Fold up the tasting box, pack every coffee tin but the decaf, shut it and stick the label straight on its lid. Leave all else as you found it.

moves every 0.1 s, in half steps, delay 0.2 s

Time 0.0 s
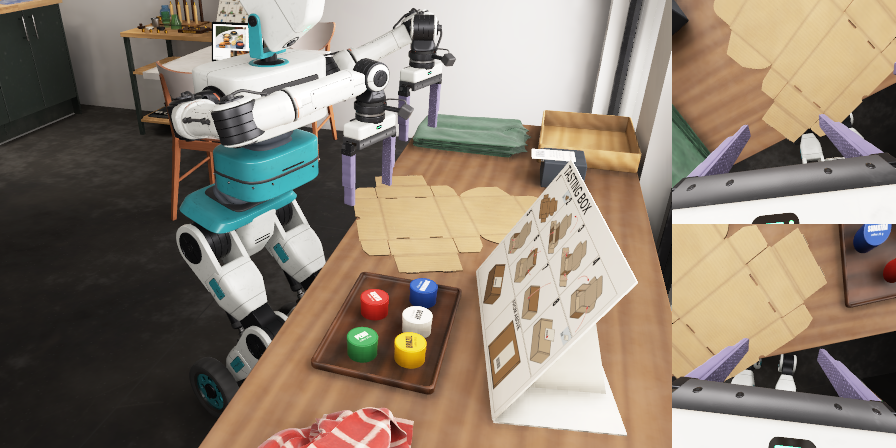C528 R517645557500600500436500423128e453590519 L553634627500600500436500423128e559578701

hold
R500496500 L500496500
R500486500e500486500 L500486500e500486500
R500472500e500470500 L500472500e500470500
R500460500e500460500 L500460500e500460500
R500452500e500456500 L500452500e499456499
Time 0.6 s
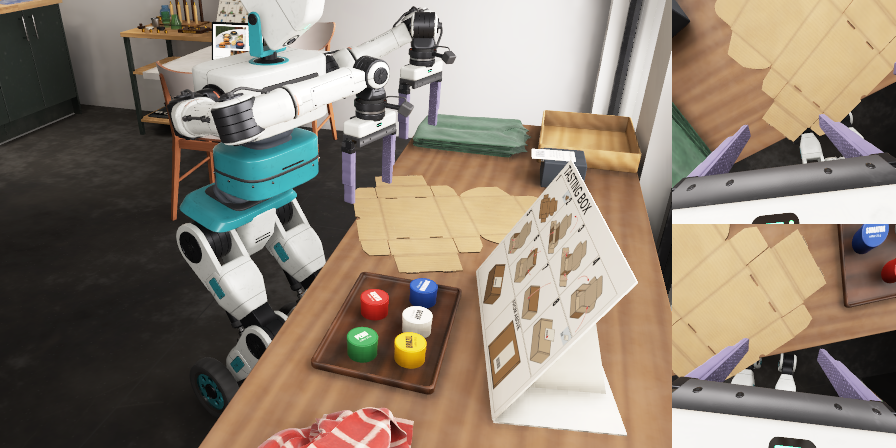C528 R517643557500600500436500423128e453589519 L553632627500600500436500423128e559577701

R500448500e501454501 L500448500e499456499
R500454500e500458500 L500454500e500458500
R500458500e500458500 L500458500e500458500
R500460500e500458500 L500460500e500458500
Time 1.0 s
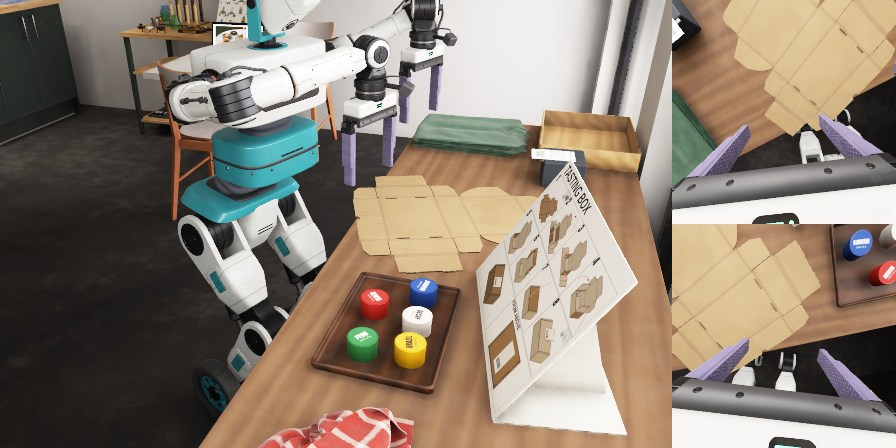C528 R517631557500600500436500423128e453577520 L553620627500600500436500423128e559566701

R500462500e500460500 L500462500e500460500
R500464500e500462500 L500462500e500462500
R500464500e500464500 L500464500e500462500
R500462500e500462500 L500464500e500462500
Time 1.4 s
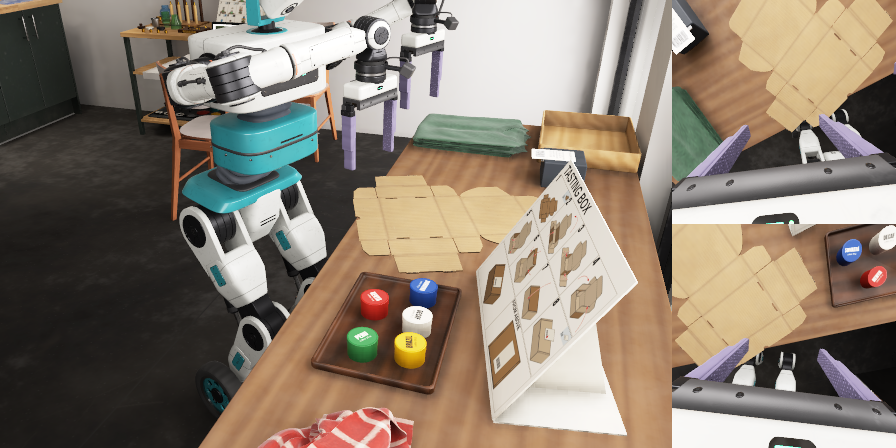C528 R517623557500600500436500423128e453570520 L553612627500600500436500423128e559559701

R500462500e500462500 L500462500e500462500
R500462500e500462500 L500462500e500462500
R500468500e499464499 L500468500e501464501
R500480500e500472497 L500480500e501472501
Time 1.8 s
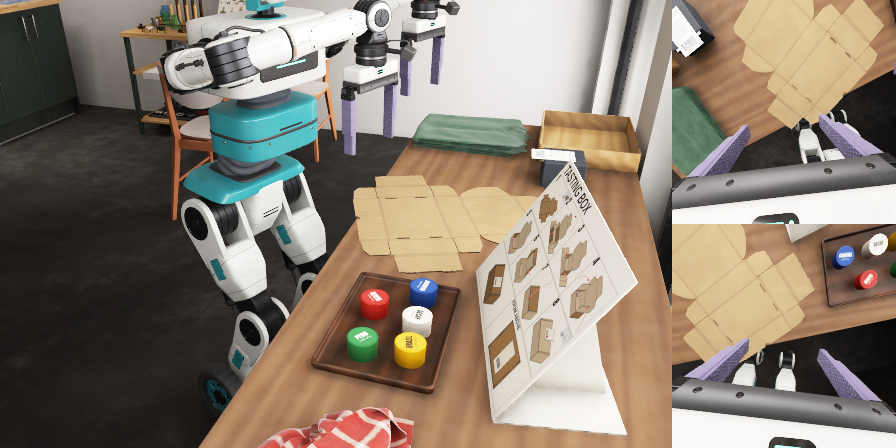C528 R517615557500600500436500423128e453561520 L553604627500600500436500423128e559550701

hold
R500500500
hold
hold
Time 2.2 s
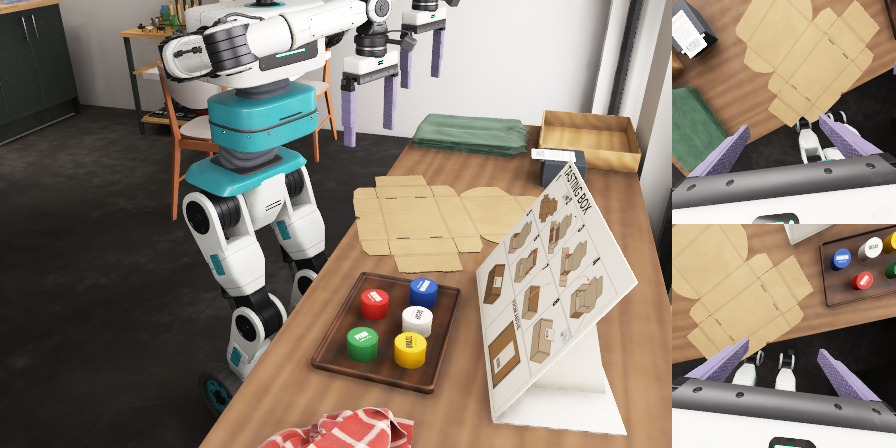C528 R517612557500600500436500423128e453556519 L553600627500600500436500423128e560544701

hold
B500500499
B500500495
B500500487
B500500479
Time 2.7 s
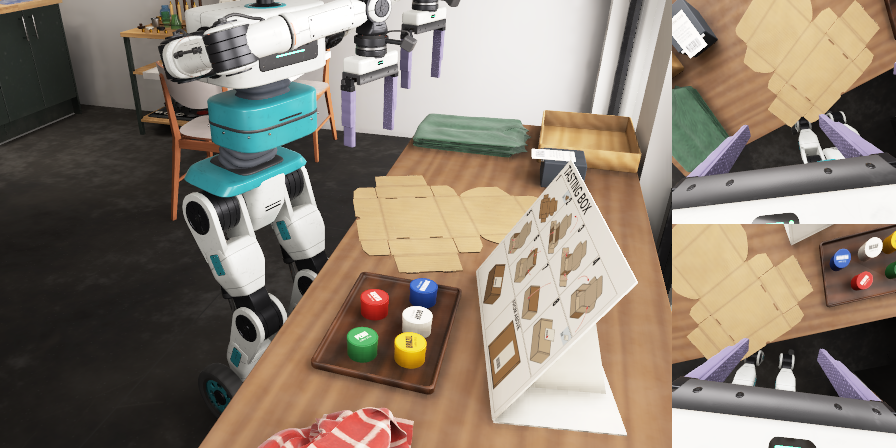C528 R517611557500600500436500424128e453556519 L553600627500600500436500423128e560545701

R499500499 B500500471
L499500499 B500500463
B500500456
B500500449
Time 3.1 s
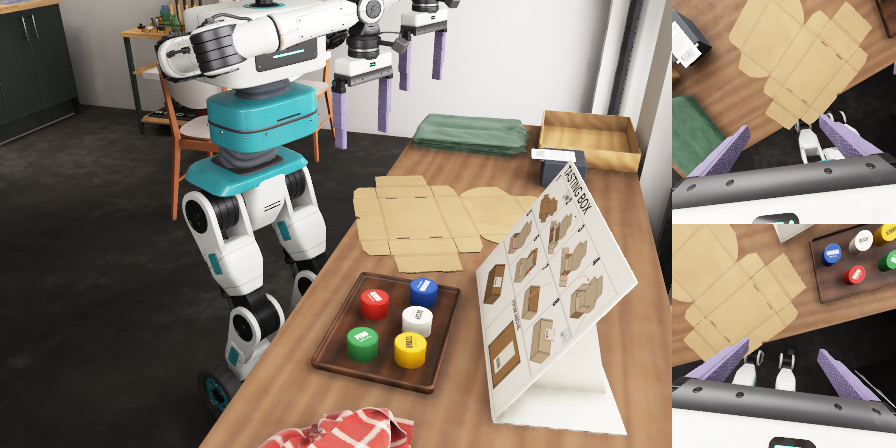C528 R512611552500600500431500428128e446556519 L552600620500600500431500427128e563545694

B500500443
R499500499 L499498499 B500500438
B500500433
B500500428
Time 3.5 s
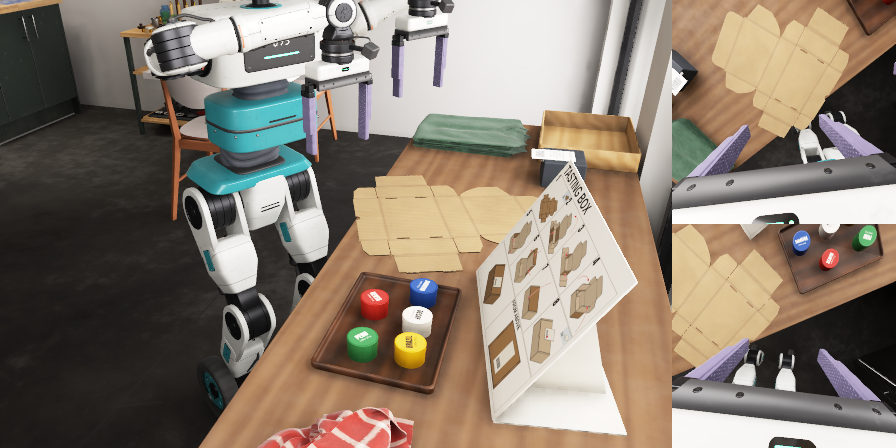C528 R498611543500600500421500439128e427556520 L548600604500600500421500439128e570544674

B500500425
L500500500 B500500422
R499498501 B500500420
B500500419
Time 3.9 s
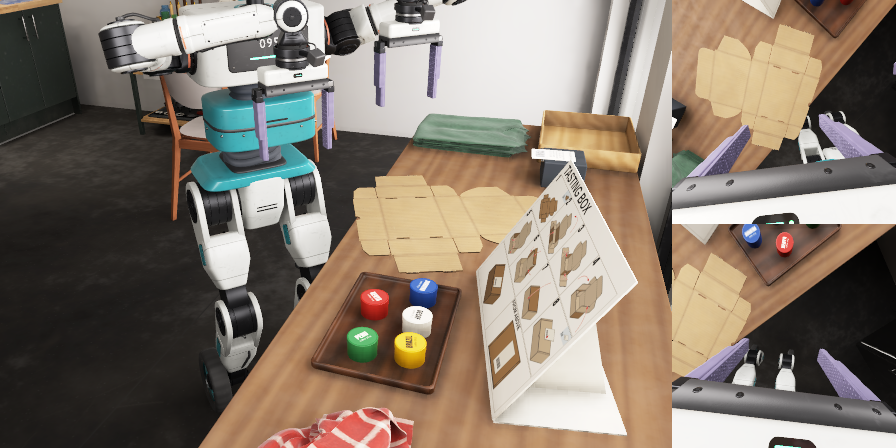C528 R476611533500600500409500458128e402556526 L538600582500600500410500457128e575544646

B500500419
R500500500 L500500500 B500500419
B500500421
B500500423
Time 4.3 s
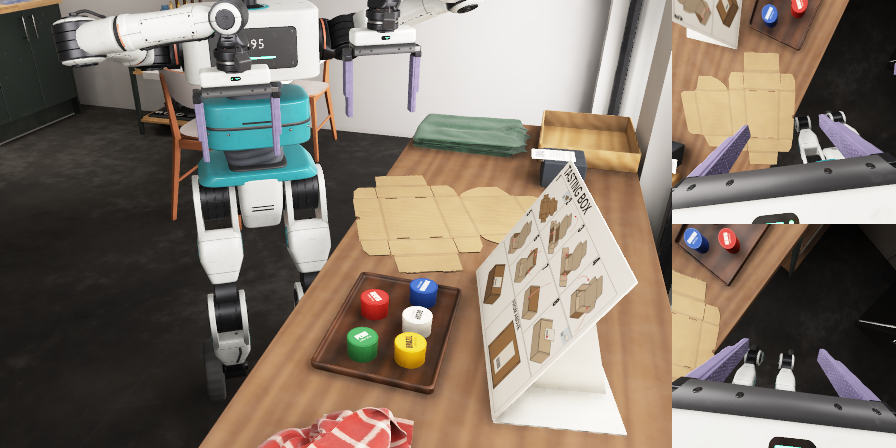C528 R445611528500600500401500485128e369556545 L518600558500600500401500484128e571544605

B500500426
B500500429
B500500434
B500500439
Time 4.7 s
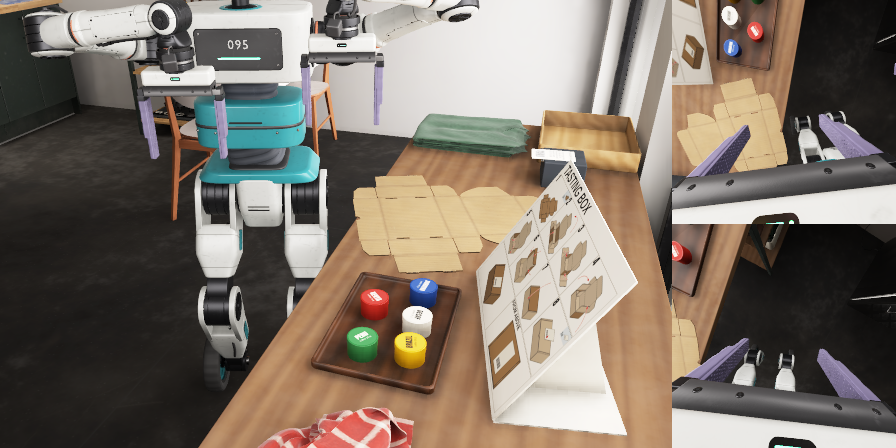C528 R422611531500600500400500505128e354556559 L500600544500600500400500505128e563544583

B500500445
B500500451
R501500499 B500500458
B500500465
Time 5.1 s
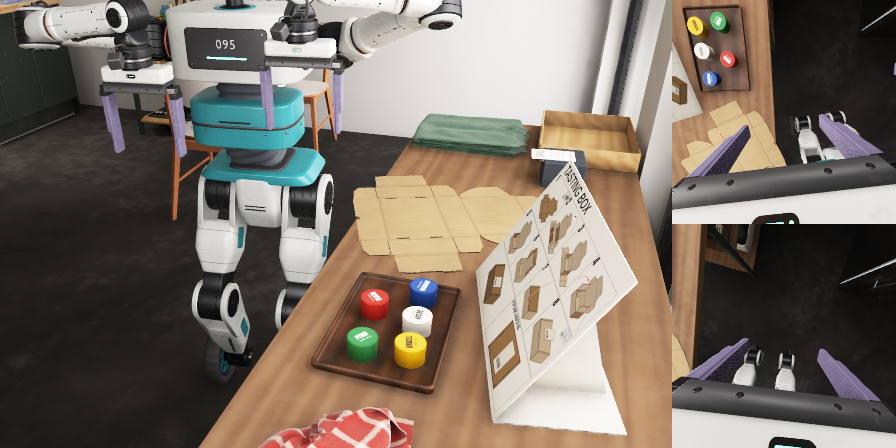C528 R402611537500600500403500524128e340556578 L481600535500600500403500524128e550544561

L503500500 B500500473
B500500481
R503500500 B500500489
B501500496
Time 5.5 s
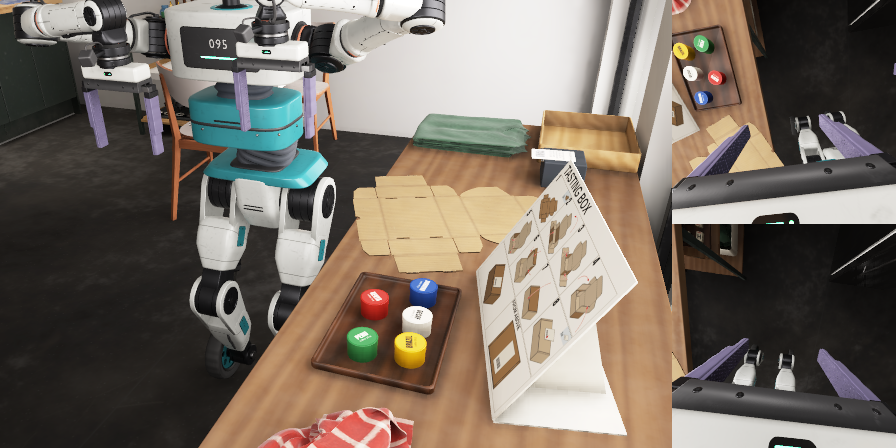C528 R391611542500600500406500535128e334556590 L469600531500600500406500535128e541544550

B508500502
B520500507
B533500511
B544501514
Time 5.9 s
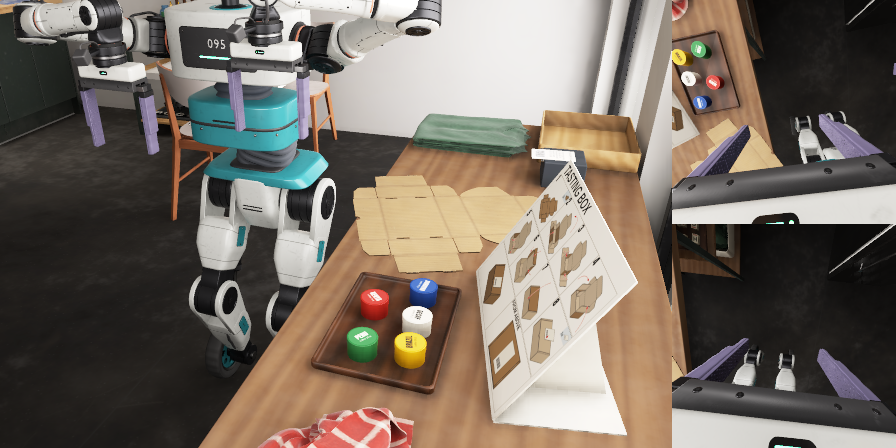C528 R389611542500600500407500537128e333556590 L467600530500600500407500536128e539544547

B553501517
B558501519
B561501520
B562501520
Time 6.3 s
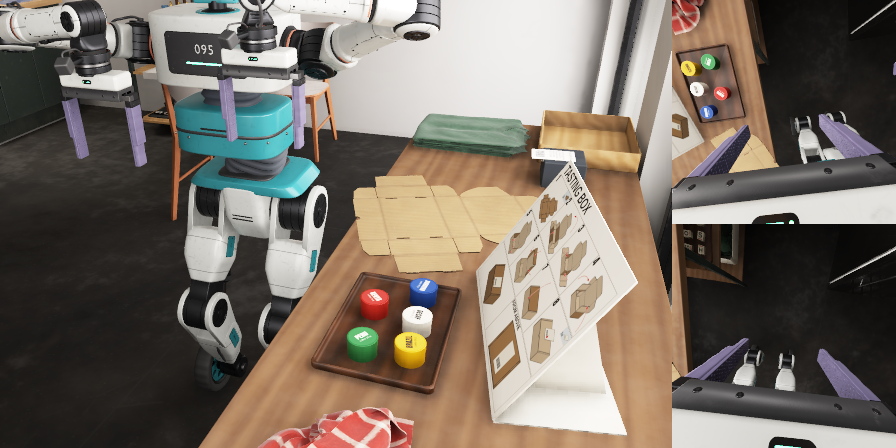C528 R387611522500600500405500533128e329556569 L465600514500600500405500532128e537544534

R501500499 L503500500 B561501519
R500500500 L501500501 B556501518
B548501516
B539501513
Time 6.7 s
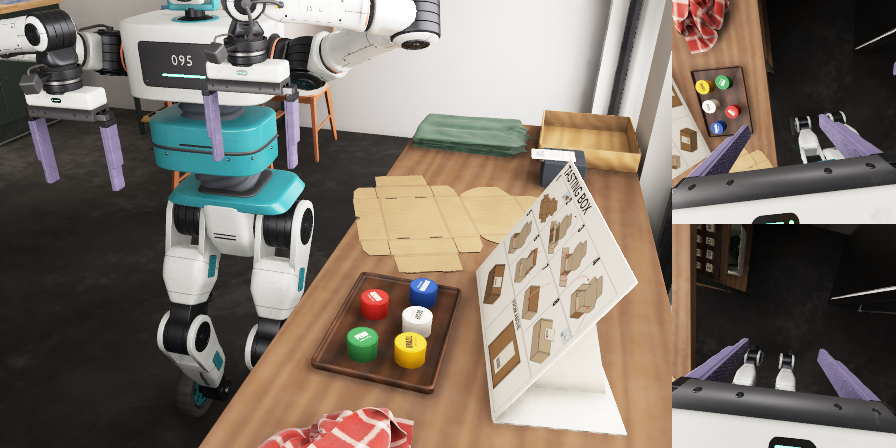C528 R385611493500600500404500527128e324556536 L464600490500600500404500526128e534545514

B528500509
B516500505
B505500503
B499500504
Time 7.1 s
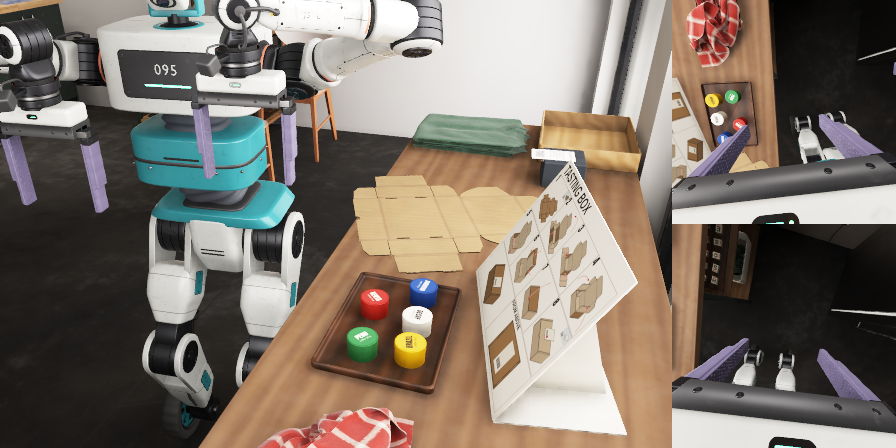C528 R385612473500600501403500523128e322556513 L464600473500600501403500522128e532545500

R501498501 B498500509
B500500516
B501500522
R501500499 L501500499 B500500528
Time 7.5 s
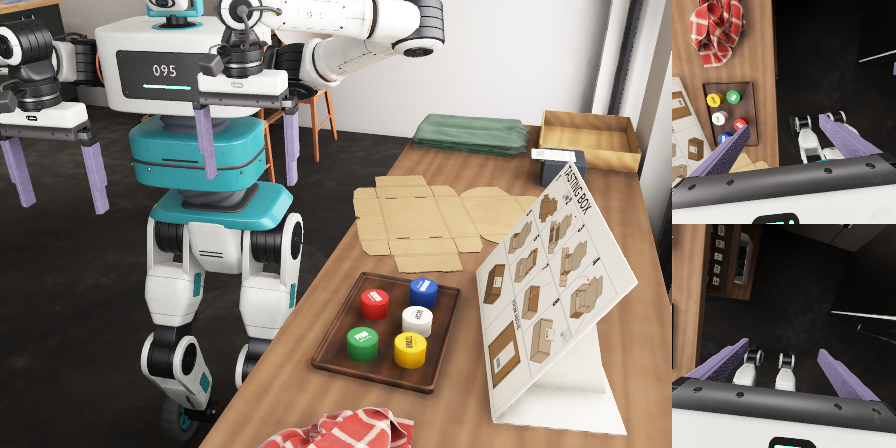C528 R387611472500600500402500521128e324556510 L466600474500600500402500520128e534545504

B500500533
B500500538
B500500543
B499500548
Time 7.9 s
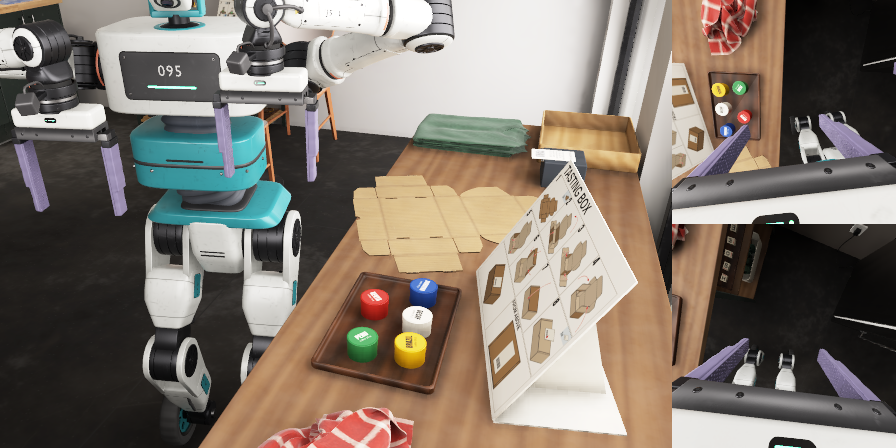C528 R395611470500600500401500513128e329556503 L473600477500600500401500513128e539545512

R501500501 L501500501 B499500553
B499500558
B500500562
R501500499 B500500565
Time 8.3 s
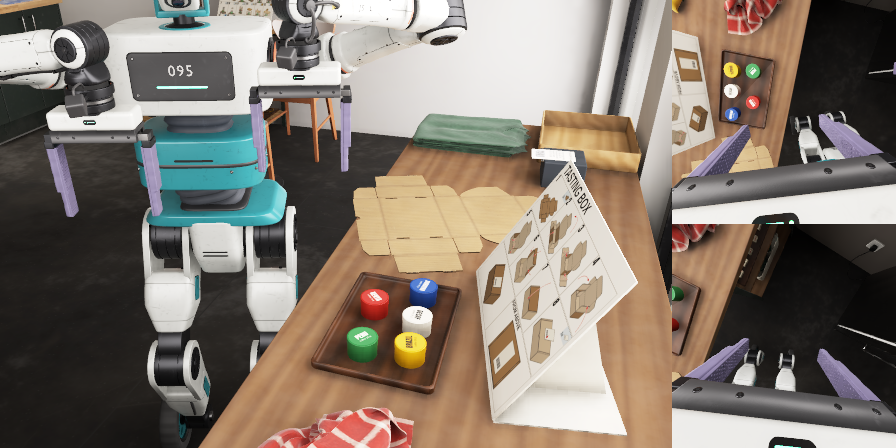C528 R413611467500600500400500496128e345556487 L489600487500600500400500496128e549545535

B499500569
B499500572
L501500501 B499500575
B499500577
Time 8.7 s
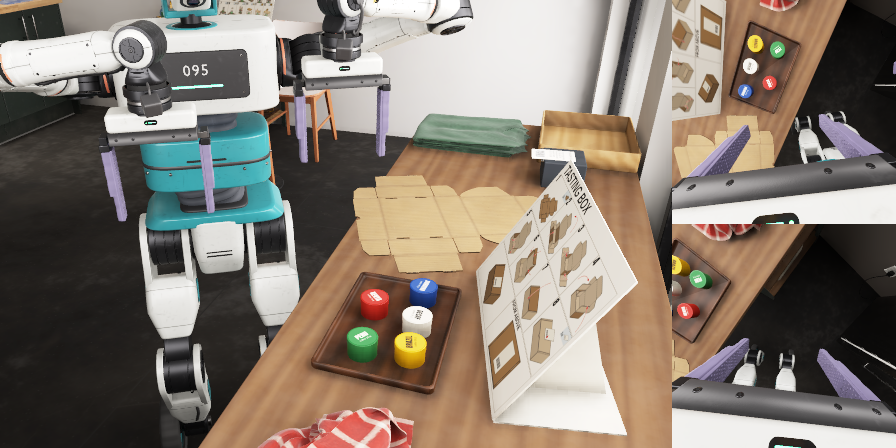C528 R433611466500600500402500478128e360556476 L504600500500600500402500478128e554545555

B499500580
B499500582
B499499583
B499499583
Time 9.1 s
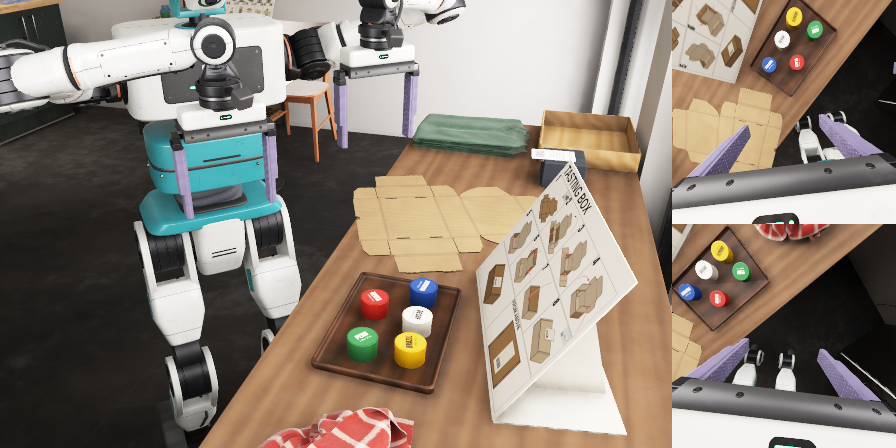C528 R462611473500600500412500453128e392556462 L521600525500600500412500453128e554545596

B499500583
B499500584
R501500501 B499500584
B499500583
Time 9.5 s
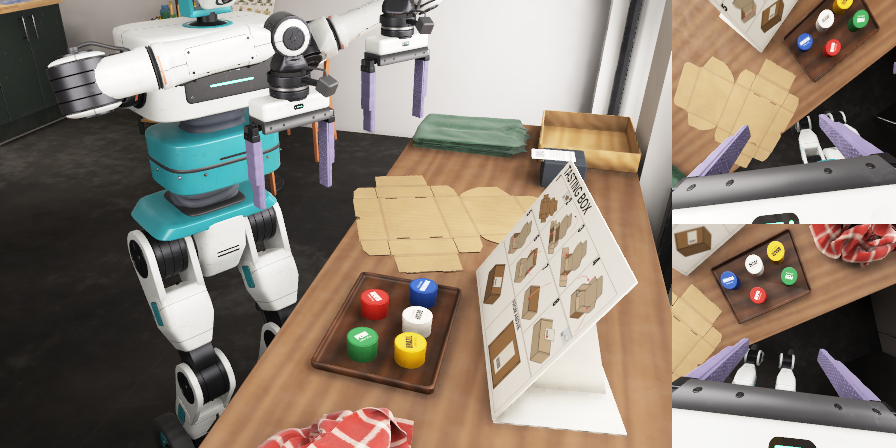C528 R487611487500600500427500432128e423556458 L531600552500600500427500432128e545545629

B499500582
B500500580
B500500578
B499500576
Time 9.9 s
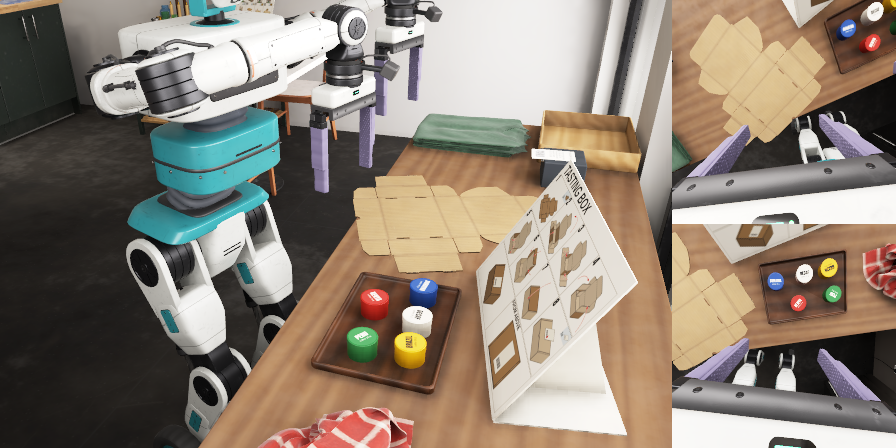C528 R505611504500600500444500417128e445556460 L533600577500600500444500417128e532545651

B499500573
B499500570
B499500567
R499500499 B499500563
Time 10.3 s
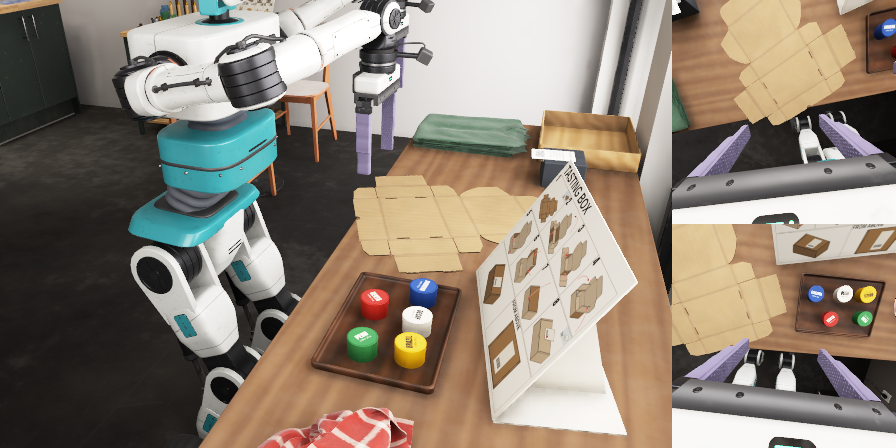C528 R521611528500600500467500406128e478556471 L529600606500600500468500405128e506545680

B499500559
B500500554
B500500550
L501500499 B500500545
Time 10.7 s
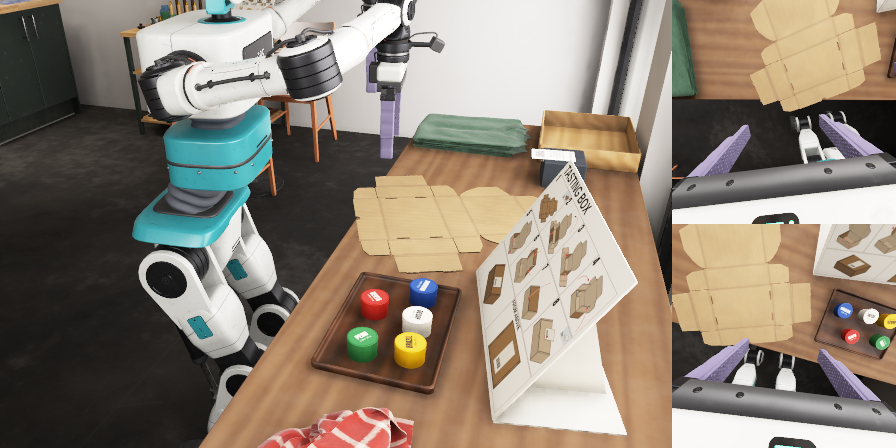C528 R528611545500600500484500401128e492556480 L522600624500600500484500401128e490545691

B499500540
B499500535
B500500529
B500500523
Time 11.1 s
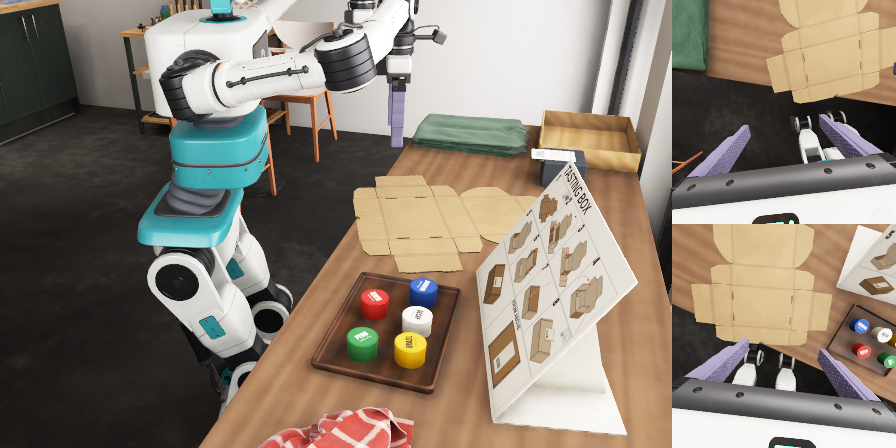C528 R531611560500600500498500400128e505556491 L515600637500600500498500400128e473545699

R501500499 L501500499 B500500518
R500500497 L500500497 B500500513
B500500506
hold
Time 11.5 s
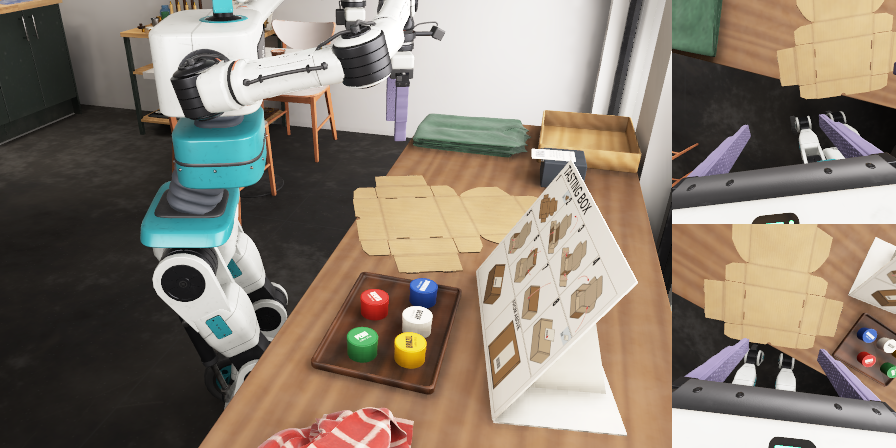C528 R532611569500600500506500400128e511556497 L510600644500600500506500400128e464545702

hold
R501494489519526509472 L507506496500500500472
R502488479537552520500 L517514492
R507486472548566529500 L526520487
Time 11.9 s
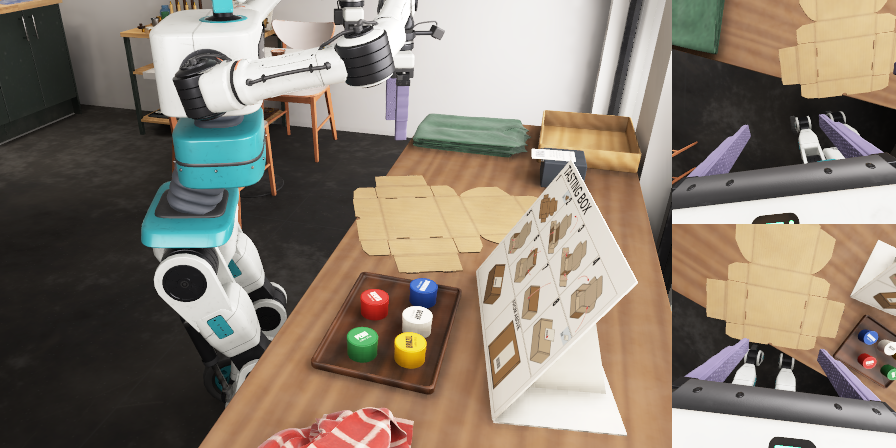C528 R532611569500600500507500400128e512556498 L509600645500600500507500400128e463545703

R507486475551572535500 L529524487
R507484478549574539500 L532526487499500499500
R508482482549574542500e436546409 L533528486
R509482483549572548500e434542422 L536530483
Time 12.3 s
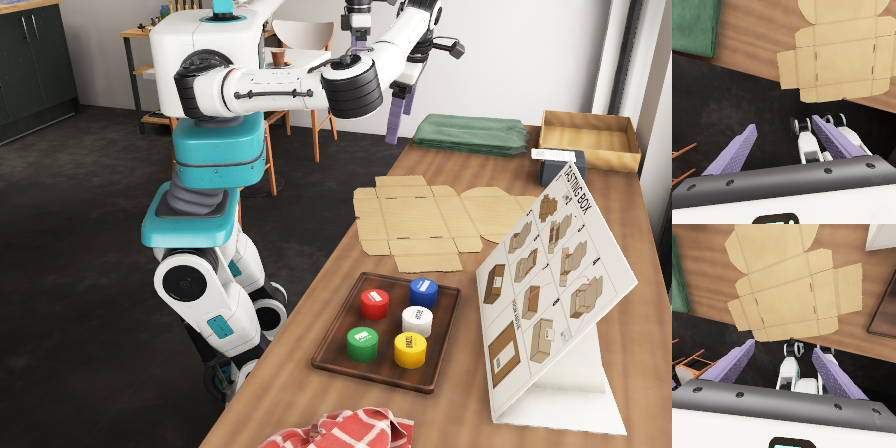C528 R533608564488593536458528414100e504565477 L514604643500600500507500400100e467545700

R509482483547570552500e427540429 L538530482
R512484484544568555500e428534438 L539530483497500500500
R513484485544564557500e428528447 L539530483
R513486485544562560500e430524456 L538532485
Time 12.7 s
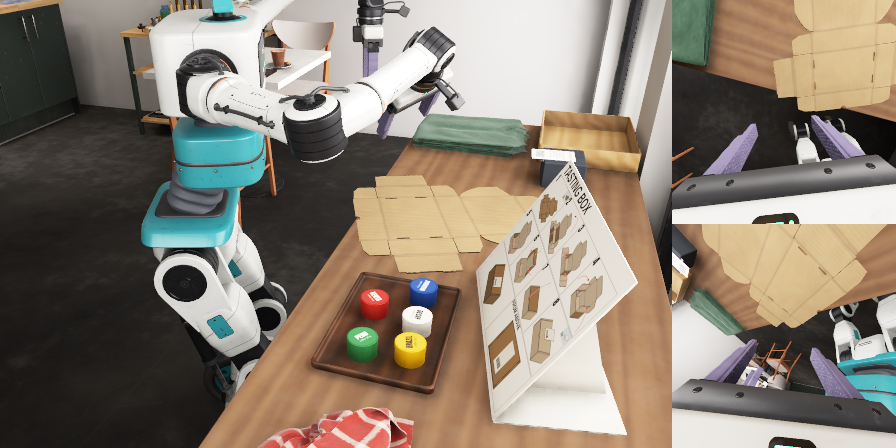C528 R535604560492564576408524470100e486576456 L523611639500600499507499400100e475546696

R515488484544560563500e434512463 L539532483
R513492485542558567500e436510469 L539530483
R516492485542556570500e440504473 L538530482499500499500
R516494485542554570500 L536532483
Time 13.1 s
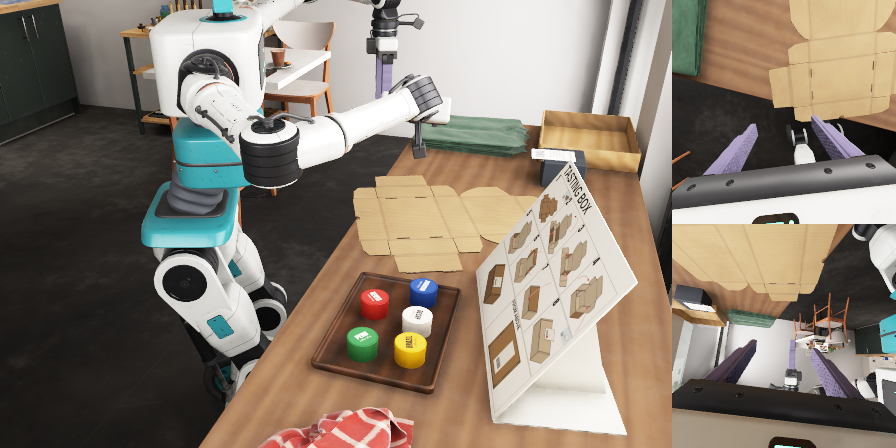C528 R539601556509536593404478518100e471580447 L532618635499600499507499400100e482548691

R516498485540552571500 L539530483
R515502487542548573500 L539530483499500499500
R515504487543548574500 L538530482
R515508487542546576500 L538530482
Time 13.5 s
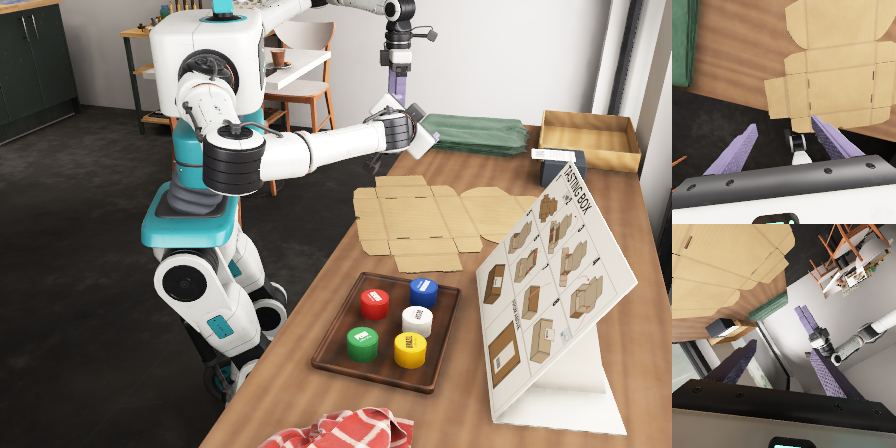C528 R542600554531519593437431535100e462580444 L539624632499600498507498400100e487551686

R513512488539544573500 L538530485499500499500e522512474
R510514491534536561500 L532526487e518510478
R509512492527530548500 L525520488e515510481
R507510493523526544500 L523518490e514510482
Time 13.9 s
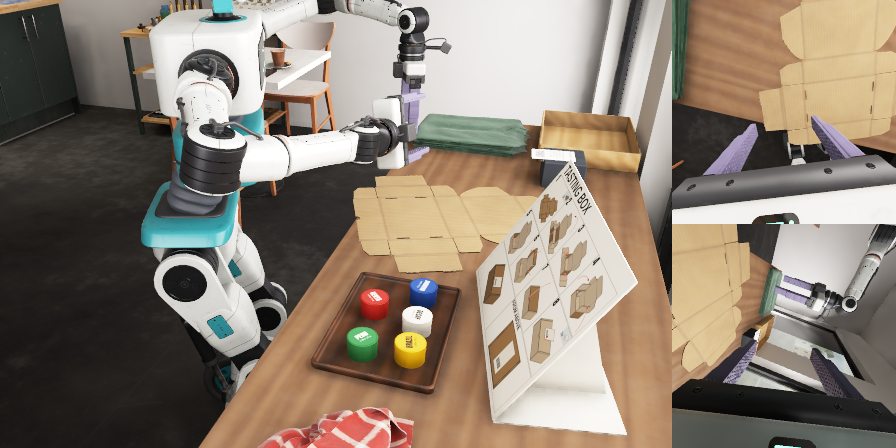C528 R545602551553516583498402520100e456578442 L548631628500600497507497400100e493554680

R509514495527530551500 L526520490e515510478
R509524495532538565500 L533526486499500499500
R507536496533544575500 L538530482
R507542496532546579500e543486512 L538530482
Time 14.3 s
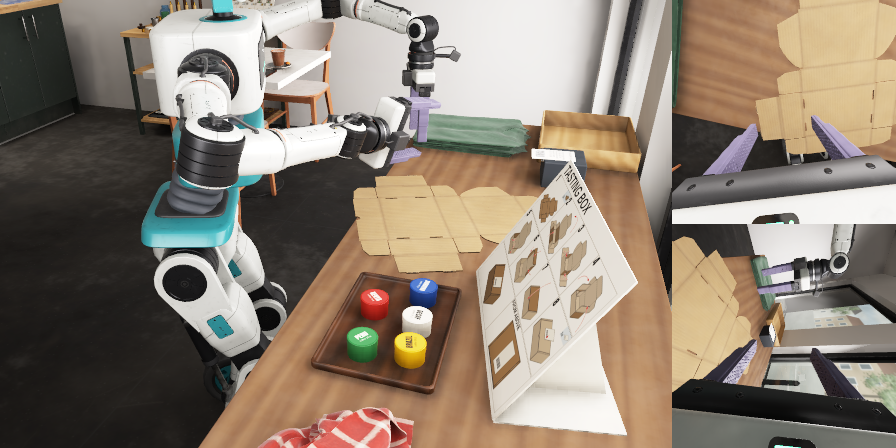C528 R547605549564521573537407494100e456576442 L553636626500600497507497400100e497556676

R507550499529550579500 L538530485499502499500
R504556502522554580500 L538530485
R501566501510556580500 L533532486
R500572503500558578500e607464562 L527530489
